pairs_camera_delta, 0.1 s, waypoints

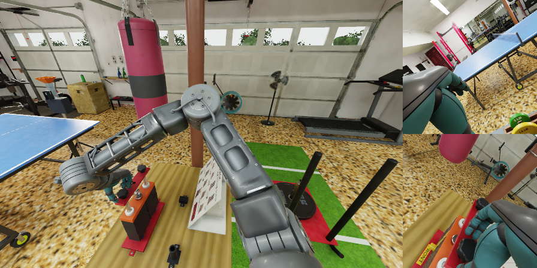R -302 220 564, -1 87 50, 17 -49 85, 50, tips 14 14 124, 24 79 125, 6 79 125, -10 40 64. L -367 577 -131, -39 78 49, 92 38 12, 96, tips 15 12 123, 21 -106 124, 4 -106 125, -13 -107 122. Base. Head -85 30. Camera 801, 0 -87 -50

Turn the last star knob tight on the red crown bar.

R: position x=+12 y=-25 z=-26 rotation rx=-0.1 ry=-0.3 rz=-0.2 grip=+6 thumb thumb_x=+1 thumb_y=-3 thumb_z=+0 index index_x=+0 index_y=+3 index_z=+0 middle middle_x=-1 middle_y=+3 middle_z=+0 ring ring_x=+0 ring_y=+0 ring_z=+2 | L: rotation rx=+0.1 ry=-0.2 rz=-0.4 | base forward=+0 left=+0 turn_left=+0.1 | head pan=+0.2 tilt=+0.1
